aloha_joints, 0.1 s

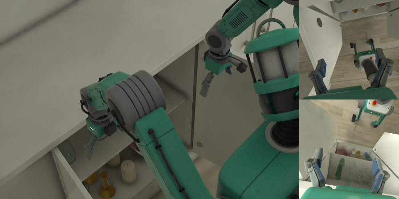R joints 153 -3 7 122 -1 -31 9, 414 -224 408, 0 -1 -100, 0 100 -1, 116. L joints 141 -4 13 99 -7 -42 18, 512 191 403, 0 -1 -100, 0 -100 1, 116. Torso joints 236. Base. Camera -219 709 1600, 47 -46 -75, -73 -69 -3
[2.469, -0.077, 0.224, 1.734, -0.124, -0.739, 0.315, 1.00, 2.670, -0.056, 0.129, 2.126, -0.011, -0.539, 0.149, 1.00, 0.236, 0.000, 0.000, 0.000]

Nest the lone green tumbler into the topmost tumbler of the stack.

[2.469, -0.077, 0.223, 1.733, -0.124, -0.739, 0.314, 1.00, 2.670, -0.057, 0.131, 2.125, -0.010, -0.540, 0.151, 1.00, 0.236, 0.000, -0.002, 0.000]
